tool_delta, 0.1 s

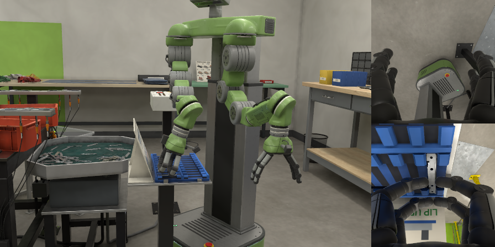R -68 415 1230, -34 94 -6, 16 0 -99, 8, tips 18 -13 131, 18 11 131, -18 8 130, -18 -8 130. L 315 400 1163, 0 100 0, -99 0 -10, 126, tips 18 74 147, 18 -74 147, -18 -74 147, -18 74 147. Base. Camera 514, 0 18 98, 100 -2 0

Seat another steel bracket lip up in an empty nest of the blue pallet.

R500496492500500500512t500494500i500508500m500511500r500490500 L500500500 B500500500
